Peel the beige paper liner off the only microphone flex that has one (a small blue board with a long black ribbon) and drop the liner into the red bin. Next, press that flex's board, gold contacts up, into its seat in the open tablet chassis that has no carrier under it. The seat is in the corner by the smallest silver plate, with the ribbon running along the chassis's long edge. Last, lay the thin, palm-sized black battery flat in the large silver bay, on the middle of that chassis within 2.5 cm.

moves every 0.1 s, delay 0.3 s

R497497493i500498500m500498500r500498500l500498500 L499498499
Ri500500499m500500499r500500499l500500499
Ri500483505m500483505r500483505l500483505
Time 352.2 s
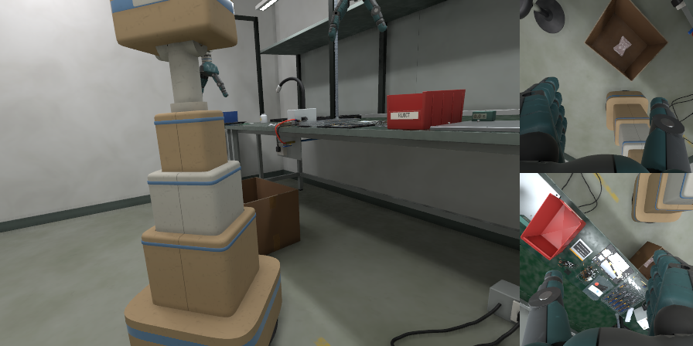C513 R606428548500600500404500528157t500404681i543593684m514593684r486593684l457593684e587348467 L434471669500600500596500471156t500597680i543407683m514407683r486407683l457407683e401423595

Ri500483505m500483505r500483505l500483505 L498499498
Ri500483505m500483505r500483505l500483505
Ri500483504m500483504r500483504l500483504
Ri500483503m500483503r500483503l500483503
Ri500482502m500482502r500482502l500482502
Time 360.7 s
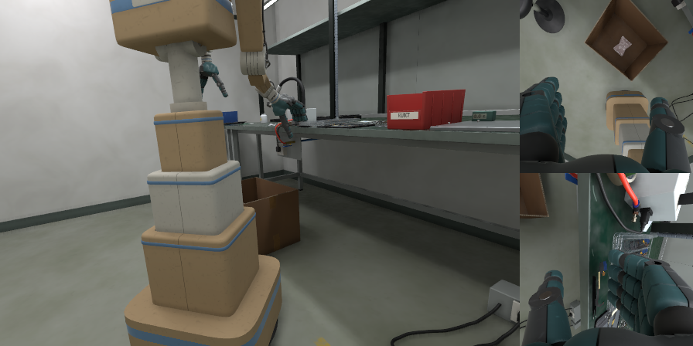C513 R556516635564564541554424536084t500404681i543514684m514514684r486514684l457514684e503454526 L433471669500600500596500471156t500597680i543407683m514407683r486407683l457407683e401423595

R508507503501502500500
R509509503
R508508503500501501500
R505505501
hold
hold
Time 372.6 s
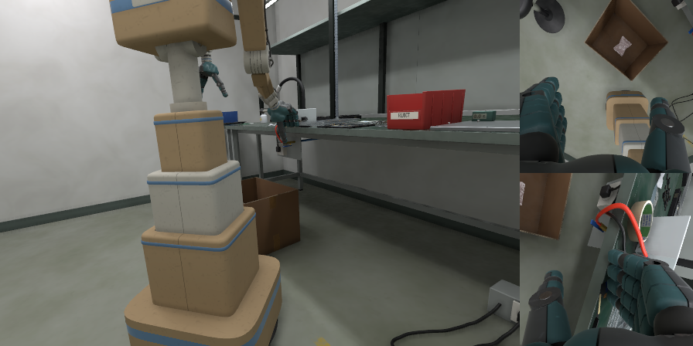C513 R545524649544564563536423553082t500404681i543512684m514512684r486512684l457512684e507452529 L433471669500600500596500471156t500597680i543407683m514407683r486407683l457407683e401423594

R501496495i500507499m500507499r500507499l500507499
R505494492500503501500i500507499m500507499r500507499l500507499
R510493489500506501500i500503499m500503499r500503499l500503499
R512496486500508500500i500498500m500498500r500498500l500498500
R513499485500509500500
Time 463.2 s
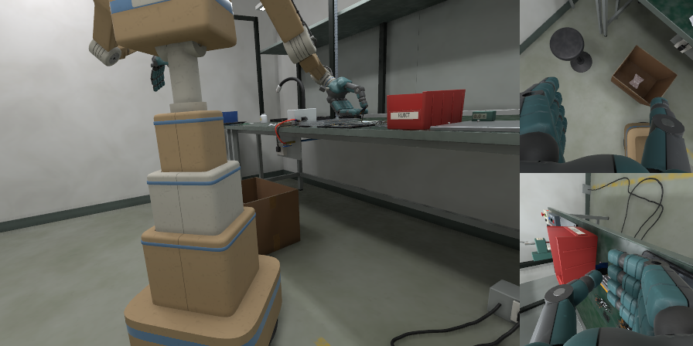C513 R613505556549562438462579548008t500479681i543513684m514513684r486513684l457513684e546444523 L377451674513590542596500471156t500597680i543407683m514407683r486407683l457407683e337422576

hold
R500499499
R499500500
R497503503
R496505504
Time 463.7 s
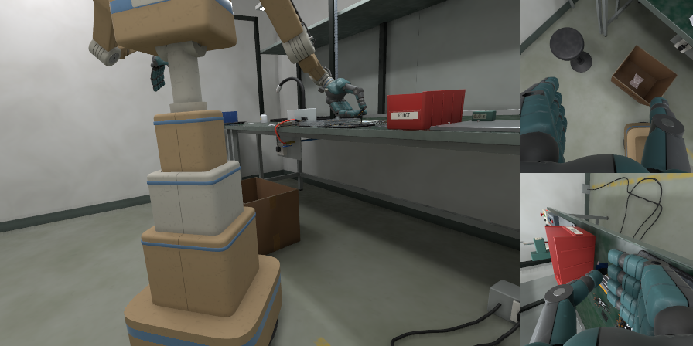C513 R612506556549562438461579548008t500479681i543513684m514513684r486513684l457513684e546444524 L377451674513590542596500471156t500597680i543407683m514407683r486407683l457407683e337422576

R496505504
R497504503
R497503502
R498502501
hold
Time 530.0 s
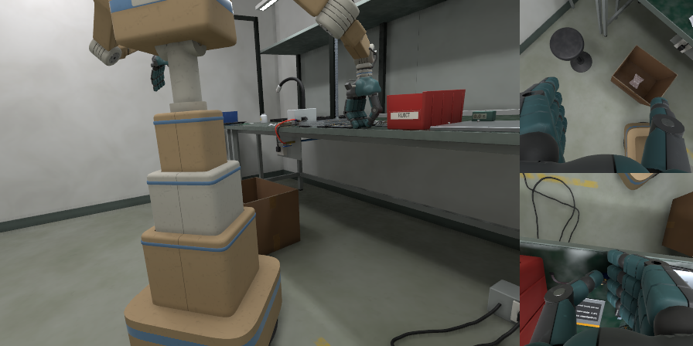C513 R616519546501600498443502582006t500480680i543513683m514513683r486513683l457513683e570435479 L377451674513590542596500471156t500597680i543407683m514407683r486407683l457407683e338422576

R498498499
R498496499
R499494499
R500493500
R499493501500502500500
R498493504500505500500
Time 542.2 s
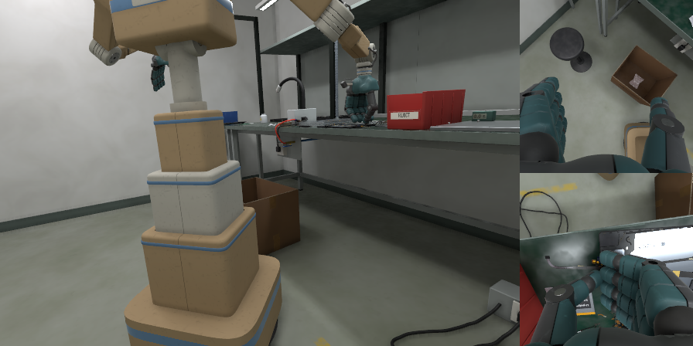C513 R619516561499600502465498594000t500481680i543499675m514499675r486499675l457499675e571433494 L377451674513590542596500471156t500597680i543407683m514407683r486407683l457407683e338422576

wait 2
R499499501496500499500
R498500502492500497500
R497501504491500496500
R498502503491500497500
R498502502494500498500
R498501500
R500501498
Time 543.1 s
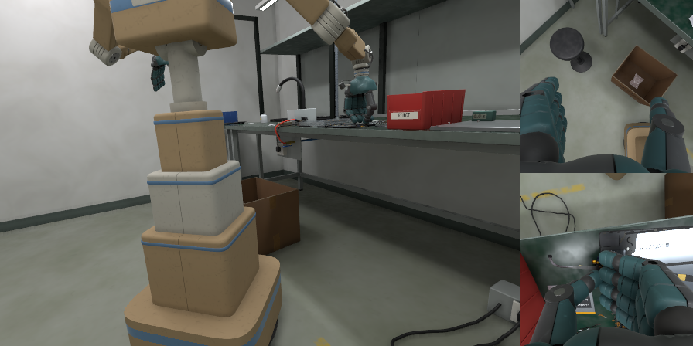C513 R619517561503600493466508594000t500480680i543499674m514499674r486499674l457499674e568434500 L377451674513590542596500471156t500597680i543407683m514407683r486407683l457407683e338422576

R500501498
R499501499t500501500
R499501499t500502499
Rt500503499
Rt500504499
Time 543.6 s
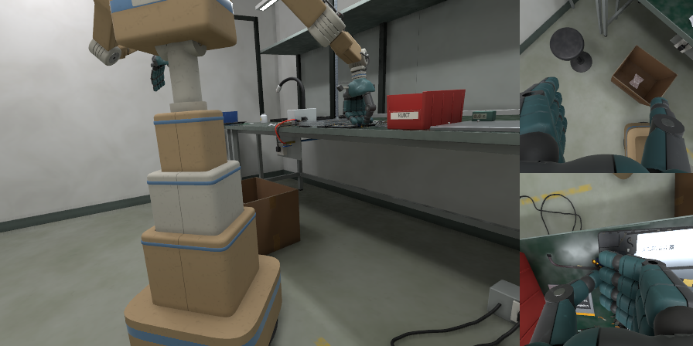C513 R619519562505599487466514593000t500480680i543499674m514499674r486499674l457499674e567435505 L377451674513590542596500471156t500597680i543407683m514407683r486407683l457407683e337422575

Rt500505500
hold
R498501500t500505500
R498502500498500499500
R498503501496500499500t500505499
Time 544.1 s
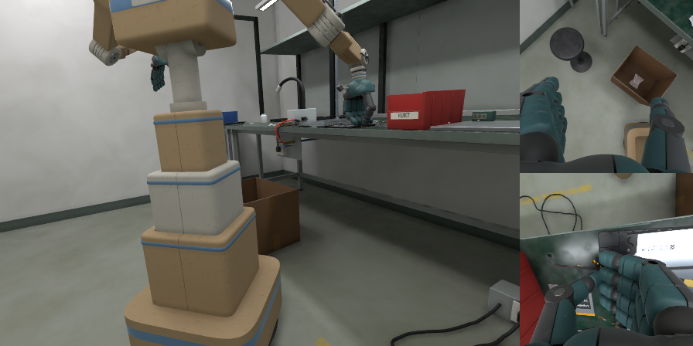C513 R619519562505599487466514593000t500481680i543499674m514499674r486499674l457499674e567434506 L377451674513590542596500471156t500597680i543407683m514407683r486407683l457407683e338422576

R498504501495500499500
R497504501495500498500t500504498
R497504501495499498500
R497503500496499498500t500504497
R498503500498500499500t500504497i500498499m500498499r500498499l500498499
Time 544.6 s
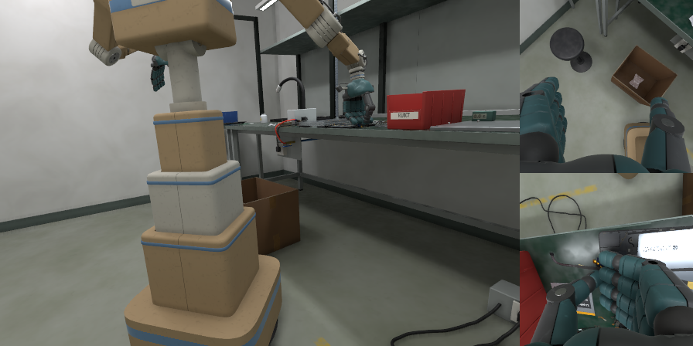C513 R619519562507598481466520592000t500482681i543499674m514499674r486499674l457499674e566434511 L377451674513590542596500471156t500597680i543407683m514407683r486407683l457407683e338422576

Rt500504497
hold
Rt500505499i500499500m500499500r500499500l500499500
Rt500505500
Rt500506501
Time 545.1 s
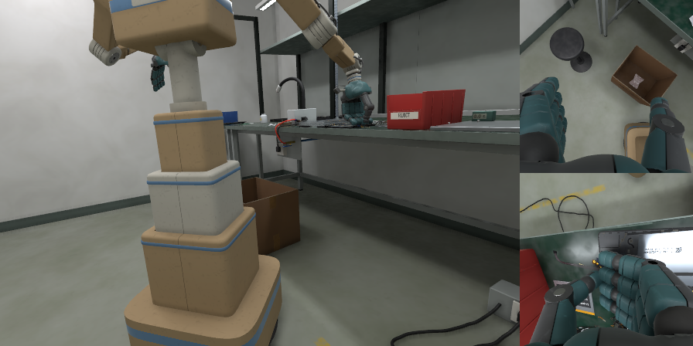C513 R619520563510596474466528590000t500481680i543498674m514498674r486498674l457498674e564434516 L377451674513590542596500471156t500597680i543407683m514407683r486407683l457407683e338422576

hold
Rt500506501
hold
Rt500506499
R498503498t500505497i500499498m500499498r500499498l500499498
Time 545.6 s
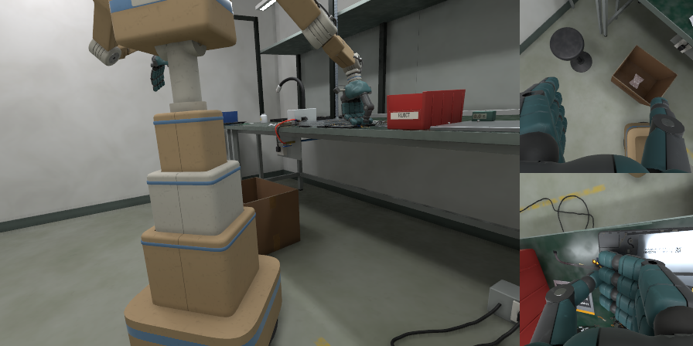C513 R619519563510596474466528590000t500481681i543498674m514498674r486498674l457498674e564434516 L377451674513590542596500471156t500597680i543407683m514407683r486407683l457407683e338422576

Rt500504496i500498497m500498497r500498497l500498497
Rt500504495i500499499m500499499r500499499l500499499
R498502498504500501500t500503495
R499500497507500502500
R499499496508500503500
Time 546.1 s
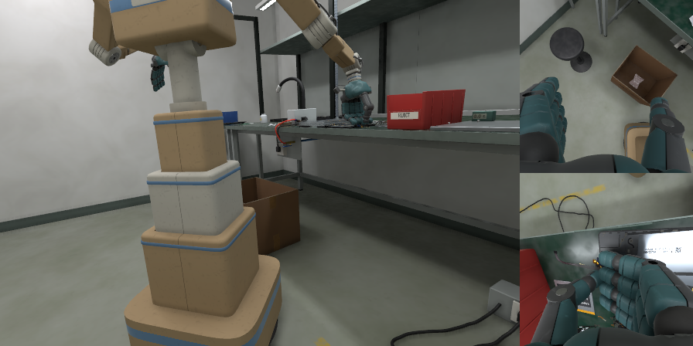C513 R619519563510596474466528590000t500482681i543498674m514498674r486498674l457498674e564434516 L377451674513590542596500471156t500597680i543407683m514407683r486407683l457407683e338422576

R500498496509500503500t500503499
R500498496509500503500t500501501
R500497496508501503500t500501502
R499498497506500502500t500502503
R499499498503500501500t500503503
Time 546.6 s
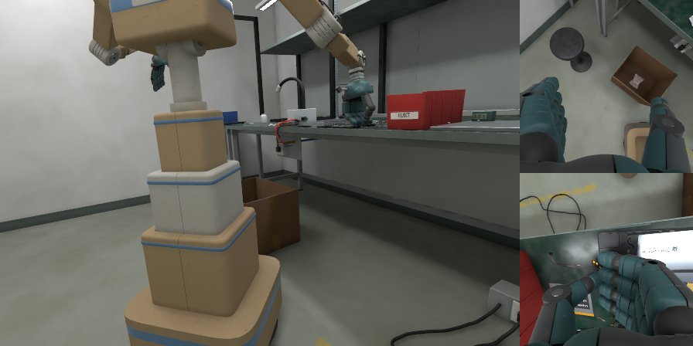C513 R619519562506599484465517592000t500481678i543497673m514497673r486497673l457497673e566435508 L377451674513590542596500471156t500597680i543407683m514407683r486407683l457407683e337422575

Rt500504503
Rt500504502
Rt500505501
Rt500504498
Rt500504496
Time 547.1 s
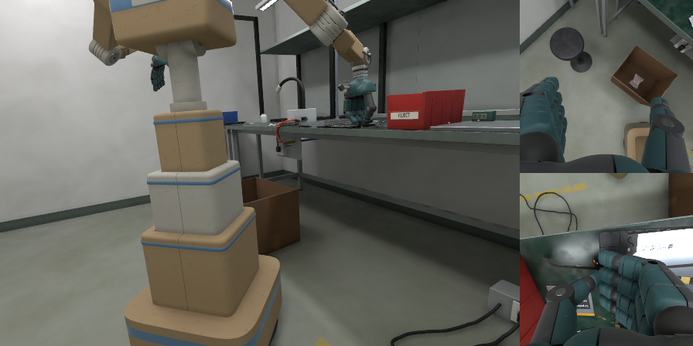C513 R619518562503600492465509593000t500481682i543498674m514498674r486498674l457498674e568435502 L377451674513590542596500471156t500597680i543407683m514407683r486407683l457407683e338422576

Rt500500495i500504503m500504503r500504503l500504503
Rt500497496
Rt500497496
Rt500498497
Rt500500499i500502502m500502502r500502502l500502502
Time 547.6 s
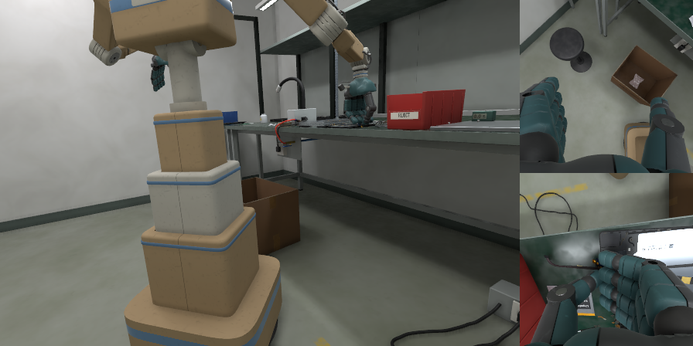C513 R619518561503600491465509593000t500482681i543498674m514498674r486498674l457498674e568434502 L377451674513590542596500471156t500597680i543407683m514407683r486407683l457407683e338422576

Rt500502502i500502502m500502502r500502502l500502502
Rt500505504i500502503m500502503r500502503l500502503
Rt500509503
Rt500509503i500500501m500500501r500500501l500500501
Ri500499499m500499499r500499499l500499499
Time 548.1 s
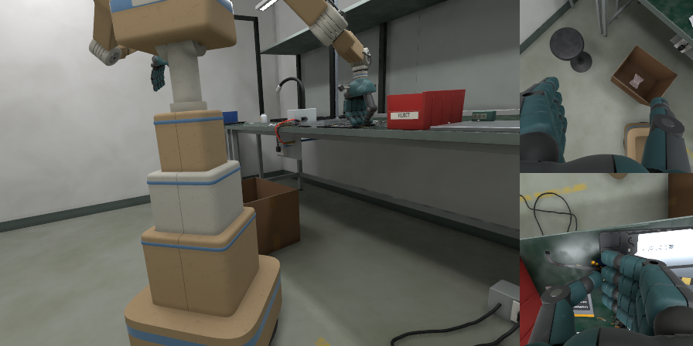C513 R619519562503600492465509593000t500480678i543502678m514502678r486502678l457502678e568435502 L377451674513590542596500471156t500597680i543407683m514407683r486407683l457407683e338422576

Rt500505501i500498497m500498497r500498497l500498497
Rt500502499i500499497m500499497r500499497l500499497
hold
Rt500494497i500499500m500499500r500499500l500499500
Rt500491496
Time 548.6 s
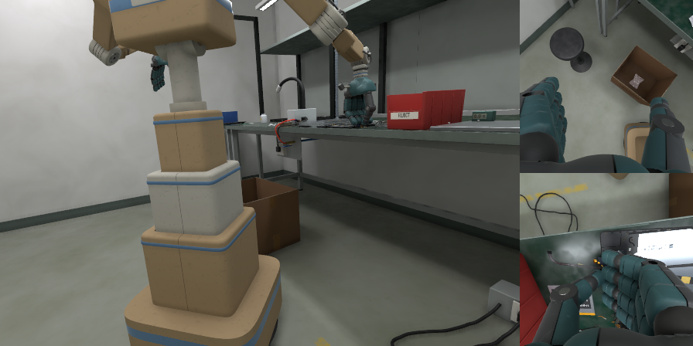C513 R619518561503600491465509593000t500485683i543503678m514503678r486503678l457503678e568434502 L377451674513590542596500471156t500597680i543407683m514407683r486407683l457407683e338422576

Rt500491497
R499502498t500491497
R499502498t500494499
R499502498t500499502i500501501m500501501r500501501l500501501
R499502498t500505504
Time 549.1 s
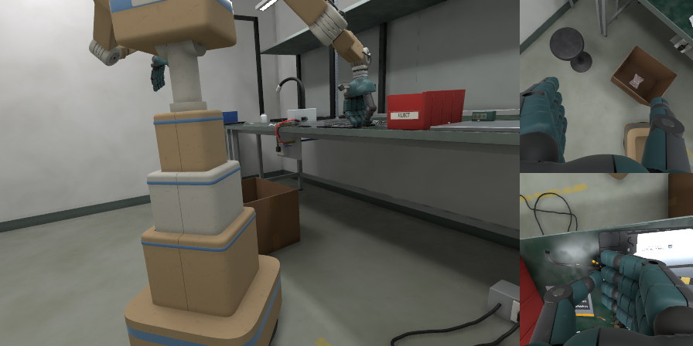C513 R619519562503600492465509593000t500480679i543501677m514501677r486501677l457501677e568435502 L377451674513590542596500471156t500597680i543407683m514407683r486407683l457407683e338422576

R499503498t500509503m500502501
R499505498
R499507498
Ri500500499m500500499r500500499l500500499
R498509500
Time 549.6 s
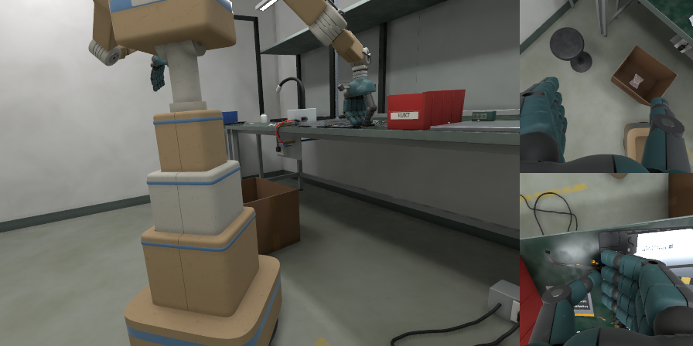C513 R619518562503600492465509593000t500478680i543502678m514502678r486502678l457502678e568434502 L377451674513590542596500471156t500597680i543407683m514407683r486407683l457407683e338422576

hold
Ri500501500m500501500r500501500l500501500
Ri500502501m500502501r500502501l500502501
hold
hold
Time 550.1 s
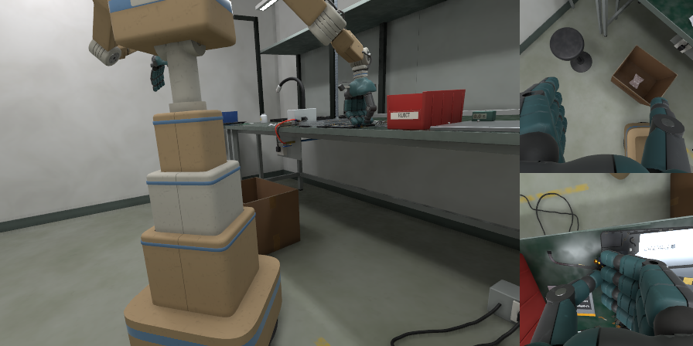C513 R619518561503599491465510593000t500481681i543501677m514501677r486501677l457501677e568434503 L376451674513590542596500471156t500597680i543407683m514407683r486407683l457407683e338422576

R498509500503500501500
R498510500504500501500
R498510500504500501500
R497511500504500501500
R497512500504500501500
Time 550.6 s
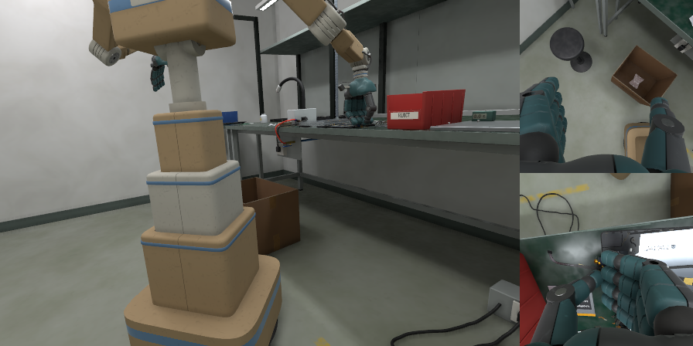C513 R619518561503599490465510593000t500482681i543502677m514502677r486502677l457502677e568434504 L376451674513590542596500471156t500597680i543407683m514407683r486407683l457407683e338422576

R497512500505500501500
R497513500
R497514500505500501500
R497515501505500502500i500499500m500499500r500499500l500499500
R497515501505500502500i500499501m500499501r500499501l500499501
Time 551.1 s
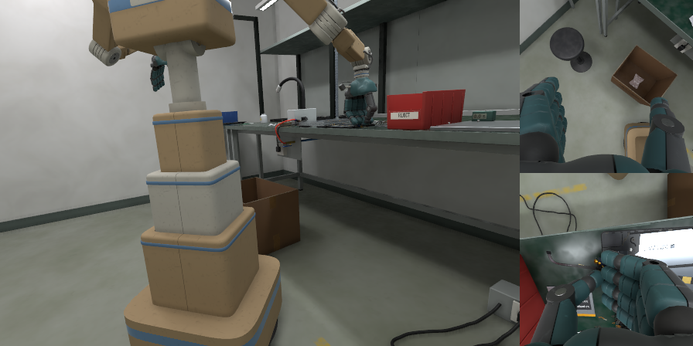C513 R619518561502600493465507593000t500482681i543502677m514502677r486502677l457502677e568434502 L376451674513590542596500471156t500597680i543407683m514407683r486407683l457407683e338422576

hold
hold
hold
R496517501i500501501m500501501r500501501l500501501
hold
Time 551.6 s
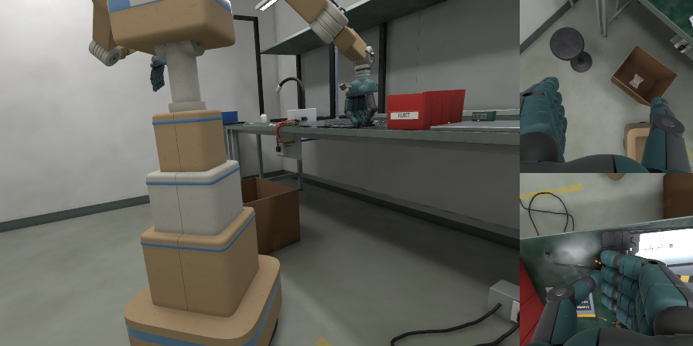C513 R619518561501600496465505593000t500482681i543501677m514501677r486501677l457501677e569434501 L376451674513590542596500471156t500597680i543407683m514407683r486407683l457407683e339422576

R496518500
R496519500
R496520500
R496521500
hold
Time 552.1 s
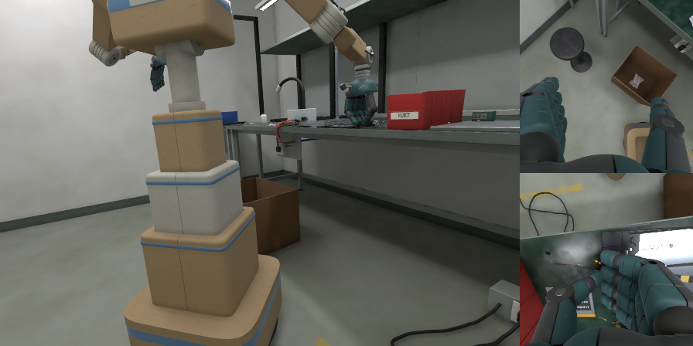C513 R619518561501600495465505593000t500482681i543501678m514501678r486501678l457501678e569434501 L376451674513590542596500471156t500597680i543407683m514407683r486407683l457407683e339422576

R496522500i500501499m500501499r500501499l500501499
R496523500
R496524500i500502499m500502499r500502499l500502499
Ri500503500m500503500r500503500l500503500
hold
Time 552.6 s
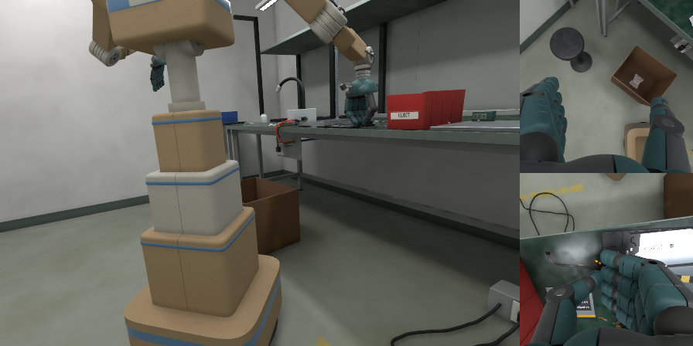C513 R619518561501600495465505593000t500482680i543501677m514501677r486501677l457501677e569433502 L376451674513590542596500471156t500597680i543407683m514407683r486407683l457407683e339422576

Ri500502502m500502502r500502502l500502502
hold
R495522501
R495517502
R496511502
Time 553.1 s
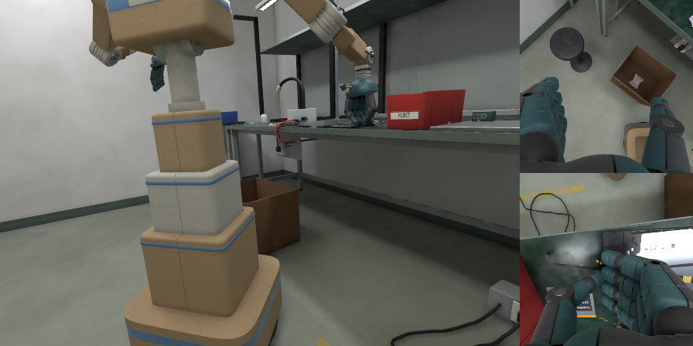C513 R620519560501600495465505593000t500483679i543503677m514503677r486503677l457503677e569433503 L376451674513590542596500471156t500597680i543407683m514407683r486407683l457407683e339423577

R496506502
R497500502i500499500m500499500r500499500l500499500
R497496502
R498492499i500498500m500498500r500498500l500498500
R499490497
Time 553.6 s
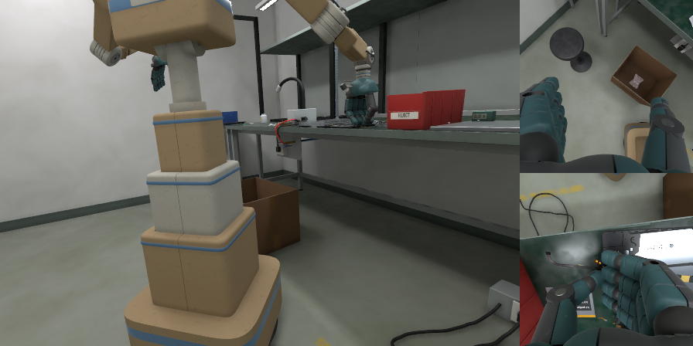C513 R619518561500600496465504593000t500482681i543503677m514503677r486503677l457503677e569434501 L377451675513590542596500471156t500597680i543407683m514407683r486407683l457407683e339422576

R500489498i500499500m500499500r500499500l500499500
hold
Rl500500499 L499499499
Ri500500499m500500499r500500499
hold
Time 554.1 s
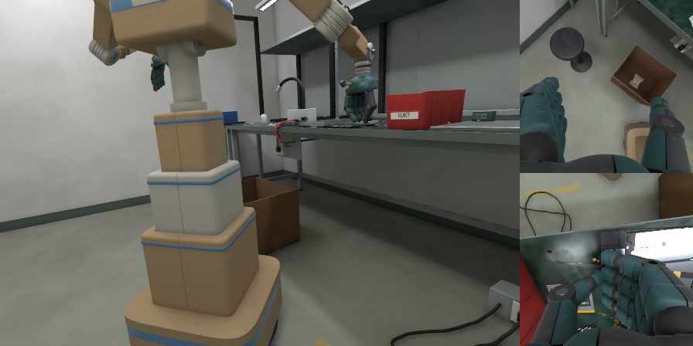C513 R619515561500600498465502594000t500483681i543502678m514502678r486502678l457502678e570433496 L377451674513590542596500471156t500597680i543407683m514407683r486407683l457407683e338422576

R499498499
R510497500
R526497501
R533498502
R531499502 L500499499
R524499501
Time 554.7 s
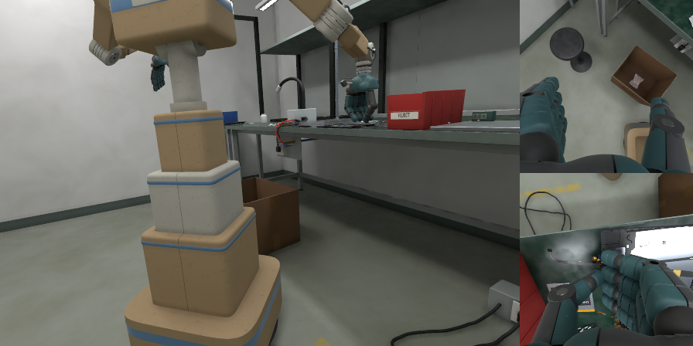C513 R621515561500600498465501594000t500483681i543502677m514502677r486502677l457502677e571432498 L377451674513590542596500471156t500597680i543407683m514407683r486407683l457407683e337422576

R511497499
R502497498
hold
hold
hold
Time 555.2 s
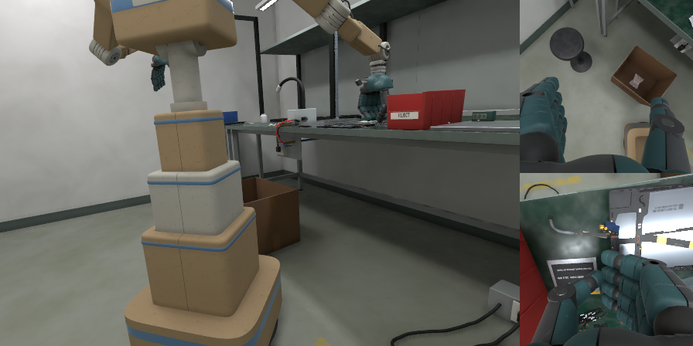C513 R635515563499600499465501594000t500484681i543502677m514502677r486502677l457502677e574422515 L377451674513590542596500471156t500597680i543407683m514407683r486407683l457407683e337422575

hold
hold
R497497498
R496497498
hold
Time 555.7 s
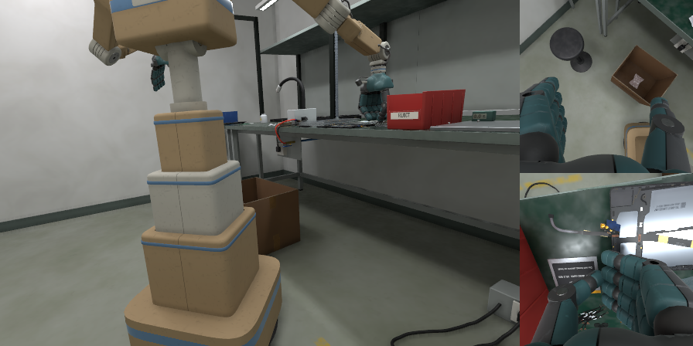C513 R636515563500600499465501594000t500484681i543502677m514502677r486502677l457502677e574422515 L377451674513590542596500471156t500597680i543407683m514407683r486407683l457407683e337422575

R497497498
hold
hold
R489495496502502500500t500496499i500515506m500515506r500515506l500515506
R478494493504504501500t500491499i500520506m500520506r500520506l500520506
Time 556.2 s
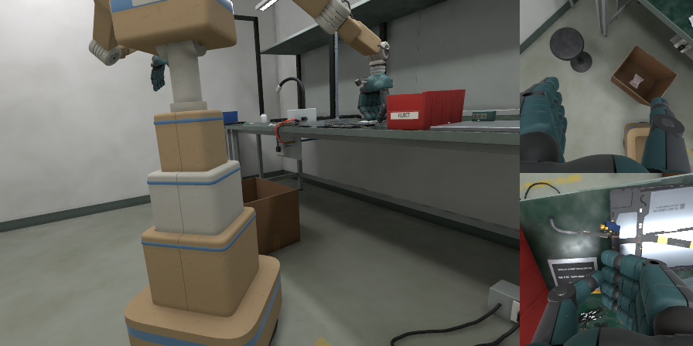C513 R635515563500600499465501594000t500484681i543502677m514502677r486502677l457502677e574423513 L377451674513590542596500471156t500597680i543407683m514407683r486407683l457407683e337422575

R473494489505504501500
R473494490506504501500i500509502m500509502r500509502l500509502
R471496491506506502500
R469498491507507503500
R472500492507506503500
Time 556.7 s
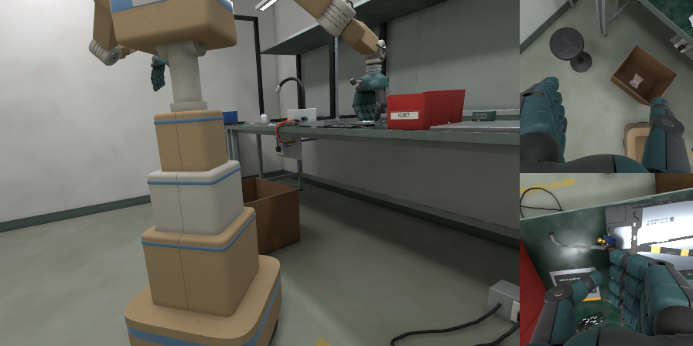C513 R628513561500600503469497595015t500478680i543519683m514519683r486519683l457519683e574429498 L377451674513590542596500471156t500597680i543407683m514407683r486407683l457407683e337422575

R478502493506505502500
R488501496
R496499498501501501500
hold
hold
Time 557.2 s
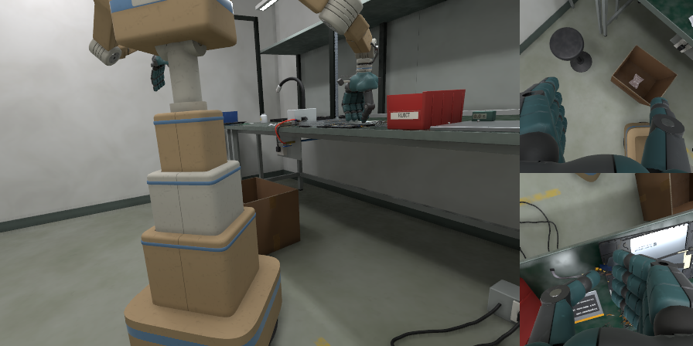C513 R614513556498599515479485597021t500475680i543522683m514522683r486522683l457522683e572432477 L377451674513590542596500471156t500597680i543407683m514407683r486407683l457407683e338422576

hold
hold
hold
hold
R500499499
